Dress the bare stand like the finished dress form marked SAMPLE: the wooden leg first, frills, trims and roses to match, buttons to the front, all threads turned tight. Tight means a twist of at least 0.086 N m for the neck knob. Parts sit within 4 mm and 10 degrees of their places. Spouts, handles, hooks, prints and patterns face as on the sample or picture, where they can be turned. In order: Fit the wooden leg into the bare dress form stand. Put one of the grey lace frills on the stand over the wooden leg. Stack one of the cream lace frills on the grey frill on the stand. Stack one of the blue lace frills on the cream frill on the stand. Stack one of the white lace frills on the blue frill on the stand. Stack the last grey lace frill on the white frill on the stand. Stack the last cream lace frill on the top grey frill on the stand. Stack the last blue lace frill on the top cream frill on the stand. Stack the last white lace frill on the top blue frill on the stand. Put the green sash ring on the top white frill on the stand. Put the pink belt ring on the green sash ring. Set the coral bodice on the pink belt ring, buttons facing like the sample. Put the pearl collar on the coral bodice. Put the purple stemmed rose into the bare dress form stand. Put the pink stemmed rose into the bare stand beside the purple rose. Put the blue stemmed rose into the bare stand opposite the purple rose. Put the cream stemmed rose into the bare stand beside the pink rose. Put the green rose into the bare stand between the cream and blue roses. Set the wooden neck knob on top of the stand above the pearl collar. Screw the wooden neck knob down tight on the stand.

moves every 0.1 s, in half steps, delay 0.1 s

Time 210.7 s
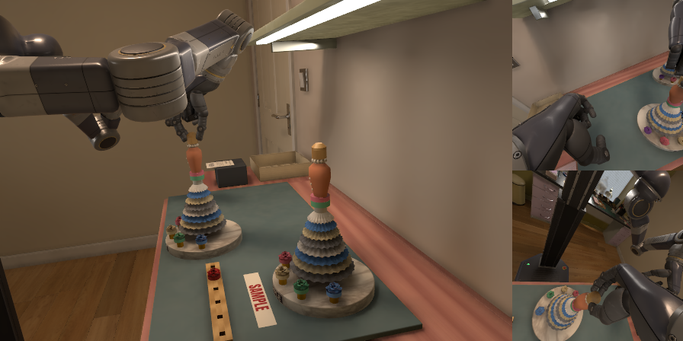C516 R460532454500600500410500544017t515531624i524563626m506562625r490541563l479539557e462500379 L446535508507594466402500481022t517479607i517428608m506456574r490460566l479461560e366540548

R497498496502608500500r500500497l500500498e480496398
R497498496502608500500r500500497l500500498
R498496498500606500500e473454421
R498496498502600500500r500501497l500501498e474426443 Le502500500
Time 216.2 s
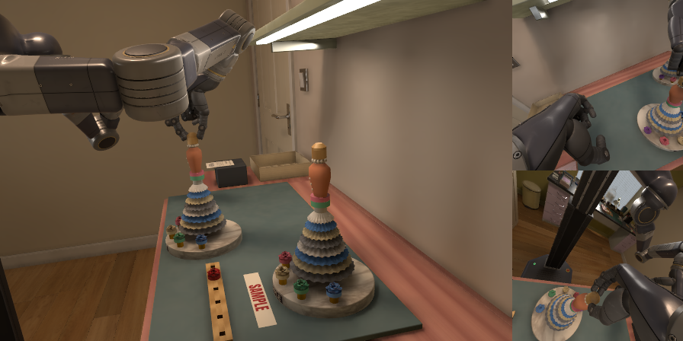C516 R460531454500600500403500526020t515529624i524563626m507563626r490540566l479539559e462500382 L445535508507594466402500481022t517479607i517428608m506456574r490460566l479461560e365540547

R499500496500580498500t501516495r500500497l501500497
R499500496500604498500r500500497e488508403
R499498496502610500500r500500497l501501498
R499498496502610500500r500500497l500500498e477486410
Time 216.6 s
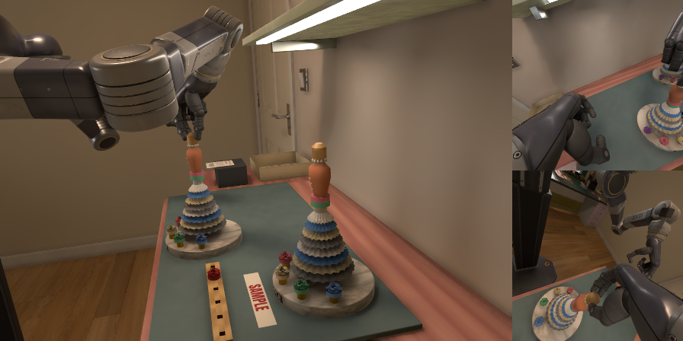C516 R460531454500600499434501575017t515530624i524562626m506562625r490540562l479540556e461501369 L445535507507594466402500481022t517479607i517428608m506456574r490460566l479461560e366540548

R499498496502608500500r500500497l500500498e475462421 Le500500498
R499498496502600500500e475438439
R497500496502592500500t502516495r500501497l500501498
R497498496502586500500e482418486
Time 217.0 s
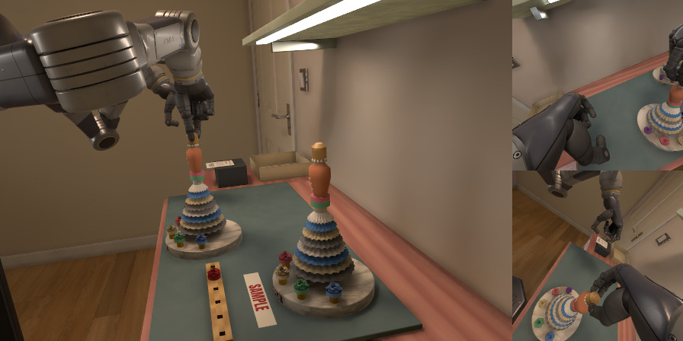C516 R460531454500600500506500600017t514529624i524562626m506562625r490540559l479540553e455494352 L445535508507594466402500481022t517479607i517428608m506456574r490460566l479461560e366540547

R497498496500584500500e490424512
R497500496500582500500t503516495r500501499l500501499e506468531
R498500498500586500500e526514555
R498498498500598500500e532510582
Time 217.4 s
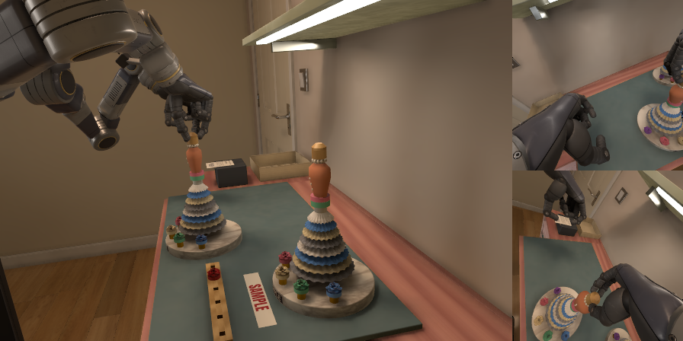C516 R460531454500600500564501577017t514530624i524562626m506562625r490542557l478541552e454481353 L445535508507594466402500480022t517479607i517428608m506456574r490460566l479461560e366540547

R498500498500606500500t504516495m500493497r499501499
R498500498500610500500
R496498499500610500500e503472619
R496498499498610500500e490460613
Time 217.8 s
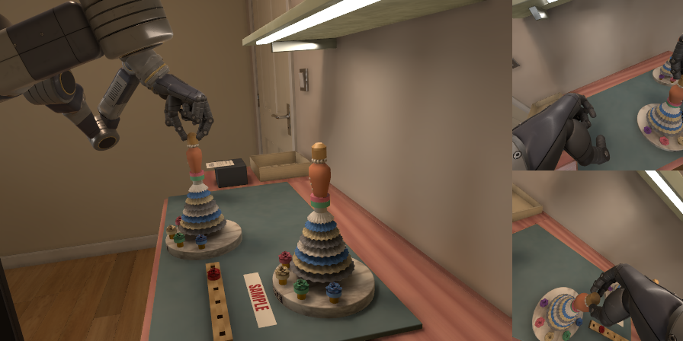C516 R460531454499600501600501507017t512529624i524561626m506562625r490542556l478542551e459479374 L445535507507594466402500481022t517479607i517428608m506456574r490460566l479461560e366540547

R498498498498592500500t507516496e482456585
R496498499500550500500
R495498497500516500500t510516496m499491497
hold
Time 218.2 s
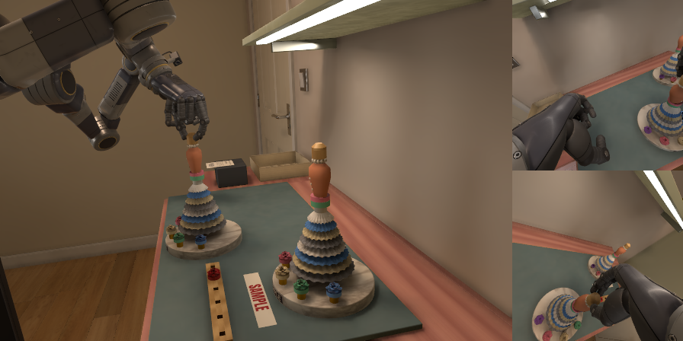C516 R460531454500600500589500455017t510530624i524560626m506563625r490542556l478542551e457472392 L445535508507594466402500480022t517479607i517428608m506456574r490460566l479461560e366540547

hold
R498498498500498500500t506510498i499494498m500495498
Rt501502500i500499500m500499500
R498498498500498500500t499499500i500501500m500502500
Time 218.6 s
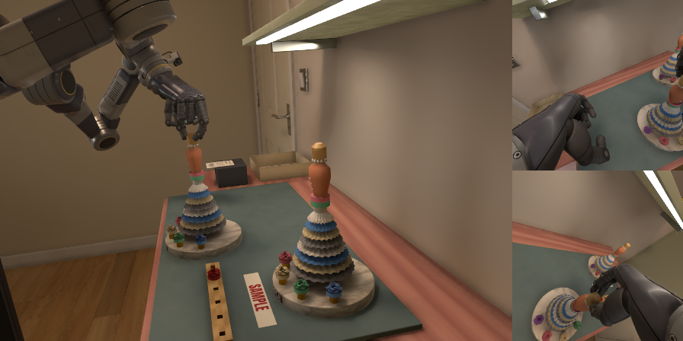C516 R460531454500600500590500456017t511529624i525561626m506562626r490542556l478542551e457472392 L445535507507594466402500481022t517479607i517428608m506456574r490460566l479461560e366540547

R498498498500496502500t500498500i499502500m500503500
R498496498500490502500t500497500i499503500m500504500
R497490496500484500500t501494500i500508500m500506500r500499501l500499501
R497484496502478498500t502487500i500517499m500513499r501497503l500500503e497484478
